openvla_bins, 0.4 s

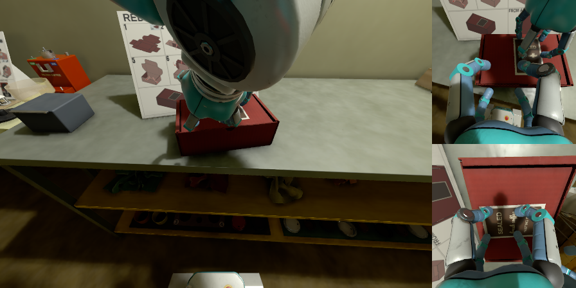R 40 -122 383, 2 73 69, -58 57 -59, 55, tips 0 -33 123, 32 0 123, 0 35 124, -47 0 125. L -15 -73 274, -15 -1 99, 61 -79 9, 64, tips 0 39 123, 38 0 123, 0 -38 123, -38 0 123. Base. Head 0 43. Camera 269, 0 -73 -68

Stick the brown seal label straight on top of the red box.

133 157 109 129 129 128 107 128 128 128 128 128 128 128 127 128 140 128 126 59 111 140 128 128 128 133 128 128 128 128 128 128 128 128 128 128 128 128 128 128 128 128 128
